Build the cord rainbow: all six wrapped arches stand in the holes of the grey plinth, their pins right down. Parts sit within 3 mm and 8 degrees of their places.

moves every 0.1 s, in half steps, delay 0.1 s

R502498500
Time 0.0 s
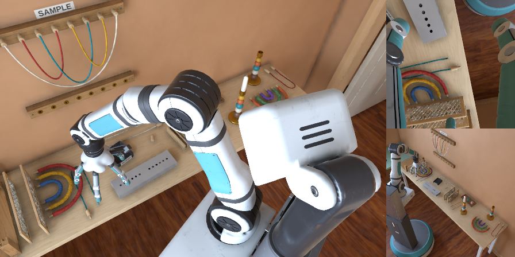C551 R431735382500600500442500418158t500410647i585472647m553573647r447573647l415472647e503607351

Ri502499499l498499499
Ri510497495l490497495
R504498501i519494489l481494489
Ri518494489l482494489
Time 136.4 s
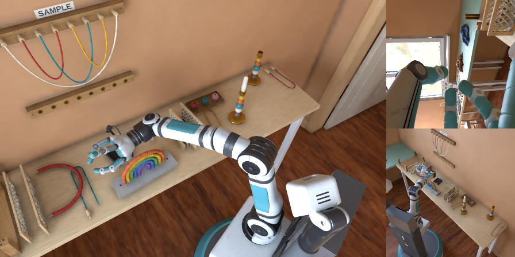C551 R425728387427517433560563451023t500481647i613463629m511516647r488516647l387463629e557694380

R505512522536490495500
R506514525538490495500
R506514527538490495500
R506518529535490493500
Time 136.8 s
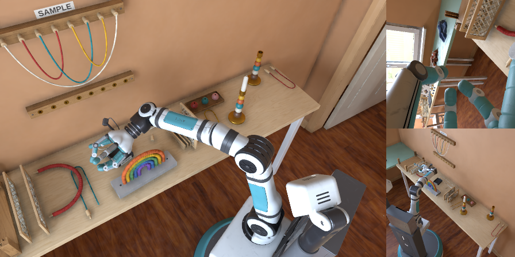C551 R425732392434538436565571475023t500481647i613463629m511516647r488516647l387463629e554695382

R506522531535490491500
R507524533535490491500
R505526534537492491500
R505530536537492491500
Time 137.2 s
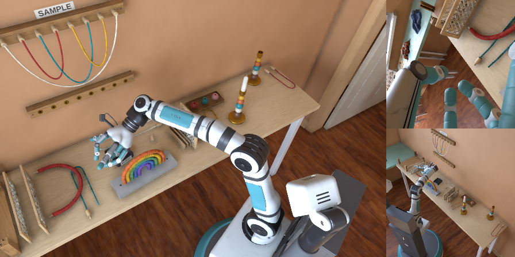C551 R426738400441559445571570499023t500481647i613463629m511516647r488516647l387463629e551696383

R505534538535490489500
R506538540535488487500
R504540540534488485500
R506542540534490485500
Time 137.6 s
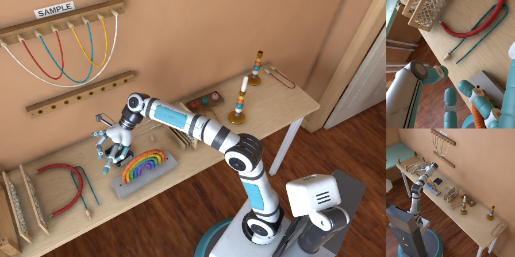C551 R427747409452577458576561523023t500481647i613463629m511516647r488516647l387463629e546699385

R506546540532488485500
R505546538530488484500
R505544534526490484500
R503532524519492489500
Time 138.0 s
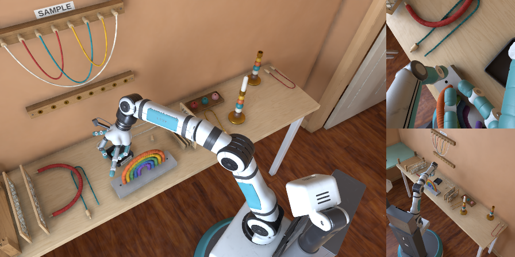C551 R428758417464590473579544542023t500481647i613463629m511516647r488516647l387463629e541702387

R502518514511494494500
R503506506506498497500
R504500501
hold
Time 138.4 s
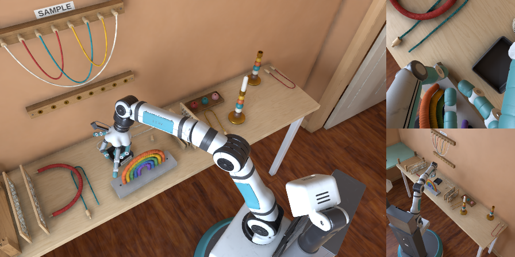C551 R428761419468592477579539546023t500481647i613463629m511516647r488516647l387463629e539703387

hold
B501501500
B505506500
B514516500
B524527500
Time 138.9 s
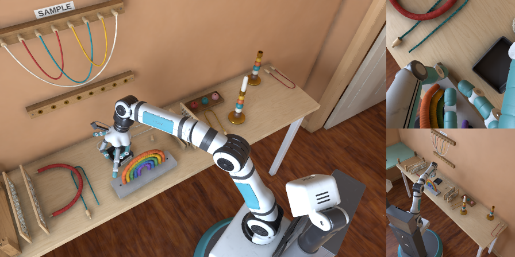C551 R426761419467592477579540546023t500481647i613463629m511516647r488516647l387463629e535703386

R496502499 B532536500
B536541500
B537542499
B534538499
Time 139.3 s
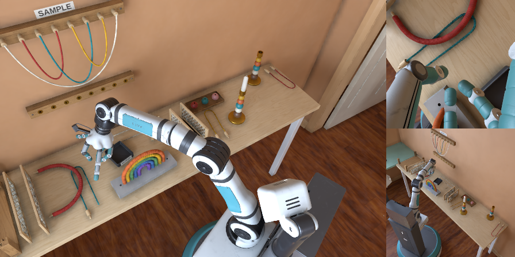C551 R405761414468592477579539546023t500481647i613463629m511516647r488516647l387463629e513703381

B527531500
B518521500
B508510500
hold
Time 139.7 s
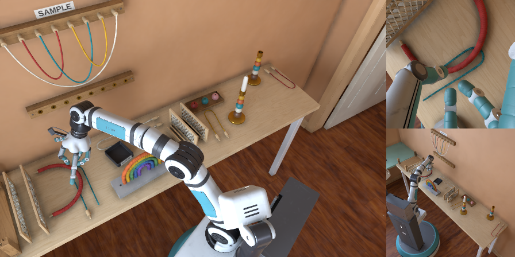C551 R389761410468592478580539546023t500481647i613463629m511516647r488516647l387463629e501702378

hold
hold
hold
hold
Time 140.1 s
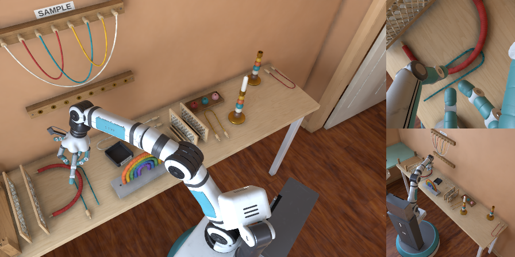C551 R390761411467592477579540546023t500481647i613463629m511516647r488516647l387463629e501703378

hold
hold
R502496500496506503500
R500496500493514505500
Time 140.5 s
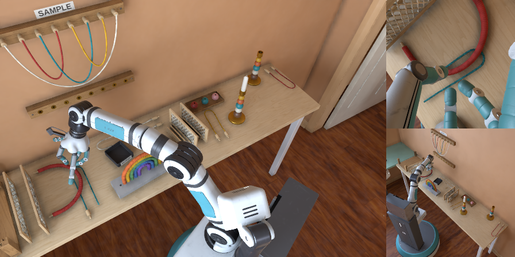C551 R389761410467591477580540544023t500481647i613463629m511516647r488516647l387463629e501702378

R498494500489520508500
R496492501485526508500
R496490499483532508500
R496488499483534510500
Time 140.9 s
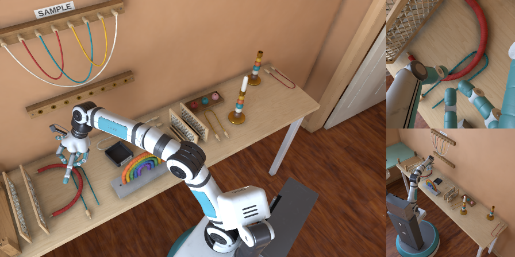C551 R388760410459588475584547527023t500481647i613463629m511516647r488516647l387463629e504700378

R496488499483532510500
R495490497483532510500
R494490497483532510500
R495488497483532510500
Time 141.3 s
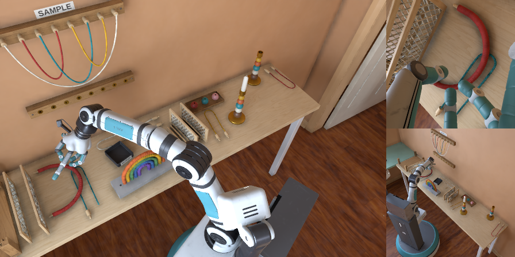C551 R386758410446581476583555499023t500481647i613463629m511516647r488516647l387463629e509698375

R495490497483532510500
R495490497483532510500
R495492497481534511500
R495490497481532511500
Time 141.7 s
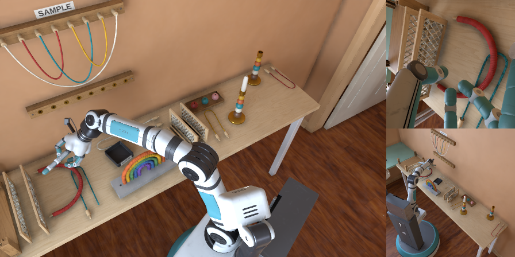C551 R384756409435573481575559472023t500481647i613463629m511516647r488516647l387463629e514695372

R498490498483532508500
R498492498483532508500
R498492498481532511500
R498492498482532513500
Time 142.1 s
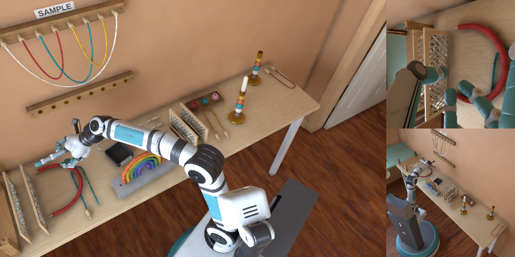C551 R382754409426567488561558446023t500481647i613463629m511516647r488516647l387463629e518694370

R498494498481532511500
R498494498481530511500
R498494498481530511500
R500494498479530511500
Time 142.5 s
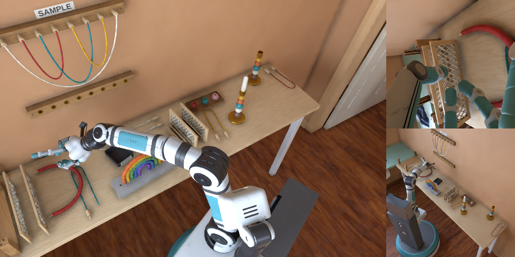C551 R381753409419559497541553426023t500481647i613463629m511516647r488516647l387463629e521692367

R500494498480530513500
R498498500480530513500
R498496502479530511500
R498496500479530511500
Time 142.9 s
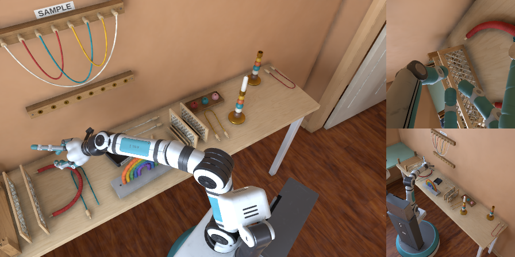C551 R380753409415552508518542411023t500481647i613463629m511516647r488516647l387463629e523692365

R498498500480530513500
R498498500480530513500
R500498500480528513500
R498498502480528515500
